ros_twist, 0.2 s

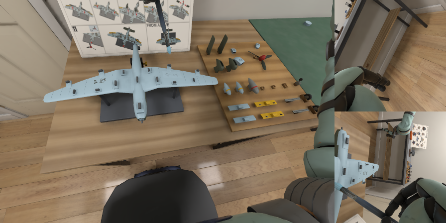R 496 -41 1059, 61 29 -74, -42 91 0, 0, tips 15 29 91, 16 45 92, 6 37 56. L 147 556 769, -22 -1 -98, -15 -99 4, 81, tips 13 10 103, 18 -89 104, 3 -90 105. Base. Camera 250 -14 1154, 40 -13 -91, -17 -98 7

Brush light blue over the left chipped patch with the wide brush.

right_twist: {linear: {x: -0.002, y: 0.000, z: 0.001}, angular: {x: 0.00, y: 0.00, z: 0.00}}
right_gripper: {position: 0.000}
right_thumb: {thumb_x: 0.000, thumb_y: 0.000, thumb_z: 0.000}
right_index: {index_x: 0.000, index_y: 0.000, index_z: 0.000}
right_middle: {middle_x: 0.000, middle_y: 0.000, middle_z: 0.000}
left_twist: {linear: {x: -0.003, y: 0.000, z: 0.001}, angular: {x: 0.00, y: 0.00, z: 0.00}}
left_gripper: {position: 0.081}
left_thumb: {thumb_x: 0.000, thumb_y: 0.000, thumb_z: 0.000}
left_index: {index_x: 0.000, index_y: 0.000, index_z: 0.000}
left_middle: {middle_x: 0.000, middle_y: 0.000, middle_z: 0.000}
cmd_vel: {linear: {x: 0.000, y: 0.000}, angular: {z: 0.00}}
